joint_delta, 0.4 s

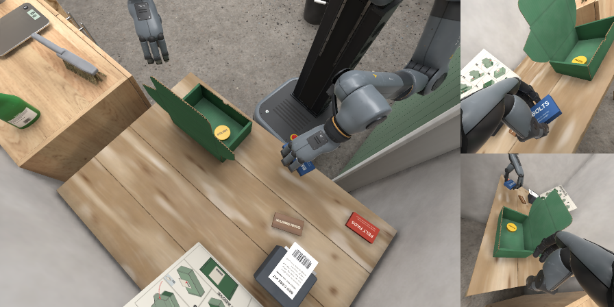R joints 64 74 -67 100 105 -49 -32, 612 -218 208, 5 -4 -100, 44 90 -1, 40, tips 17 19 123, 26 75 125, 6 75 125, -15 75 121. L joints -2 23 -6 124 23 -81 3, 505 262 123, -1 1 -100, -97 25 1, 40, tips 17 -17 124, 26 -73 125, 6 -73 125, -15 -73 121. Torso joints 710. Base. Camera 783 318 754, -20 -27 -94, -76 65 -2

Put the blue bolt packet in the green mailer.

R500501500500500500500499t500500500i500500500m500500500r500501500 L609503408440588497410485t501479496i499511498m500506499r500503499 B500500500
